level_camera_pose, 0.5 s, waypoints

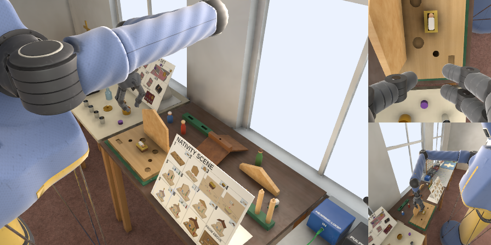R -260 807 1224, -4 100 -2, -84 -4 -54, 31, tips 0 -28 177, 15 26 178, -15 26 178. Base. Camera 1048, 0 60 80, 100 1 0
R435702556496600498416496446031t500500500i500500500m500500500 B500500500

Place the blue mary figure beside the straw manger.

R457698573496600504402497479041t500495500i500505500m500505500
